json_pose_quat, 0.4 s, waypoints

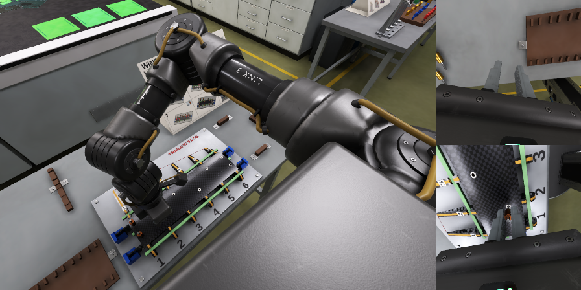R 369 -50 935, 0 0 -100, -100 -6 0, 11. L 371 448 973, 0 0 -100, -29 -96 0, 26. Base. Camera 108 -47 1518, 48 -39 -79, -63 -78 0
{"right": {"position": [0.369, -0.050, 0.935], "rotation": [0.001, -0.728, 0.686, 0.002], "gripper": 0.011}, "left": {"position": [0.371, 0.448, 0.973], "rotation": [0.001, -0.989, 0.147, 0.000], "gripper": 0.026}, "base": [0.000, 0.000, 0.000]}

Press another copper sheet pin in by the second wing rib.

{"right": {"position": [0.368, -0.050, 0.925], "rotation": [0.001, -0.728, 0.686, 0.001], "gripper": 0.000}, "left": {"position": [0.371, 0.449, 0.973]}}
